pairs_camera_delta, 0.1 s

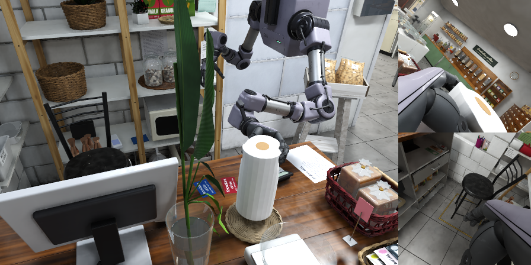R 78 -286 1623, 33 84 43, -91 41 -11, 96, tips 15 -12 123, 26 105 124, 5 106 125, -16 106 122, -40 102 103. L 185 56 835, -28 59 -75, -95 -7 30, 82, tips 15 8 124, 24 -89 126, 5 -90 125, -15 -90 121, -36 -85 109. Base. Camera 838, -1 -84 -54

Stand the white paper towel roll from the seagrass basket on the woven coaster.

R: position x=+0 y=+0 z=+0 | L: position x=-2 y=+26 z=-4 rotation rx=+1.5 ry=+0.1 rz=-0.2 grip=-15 thumb thumb_x=+0 thumb_y=-8 thumb_z=+1 index index_x=-1 index_y=+4 index_z=-1 middle middle_x=+0 middle_y=+2 middle_z=+0 ring ring_x=+0 ring_y=+2 ring_z=+0 little little_x=+0 little_y=+1 little_z=+0 | base forward=+0 left=+0 turn_left=+0.0
